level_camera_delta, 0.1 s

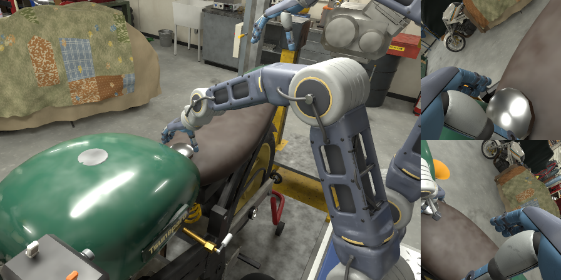R 168 215 784, 0 100 0, -85 0 53, 81, tips 13 -10 103, 18 89 104, 3 90 105, -11 90 102. L -56 525 775, 6 99 10, 84 1 -55, 81, tips 13 10 103, 18 -89 104, 3 -89 105, -11 -90 102. Camera 1755, 3 55 84, 100 -5 0

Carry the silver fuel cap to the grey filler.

R500500500500500500500 L500518502500500500500
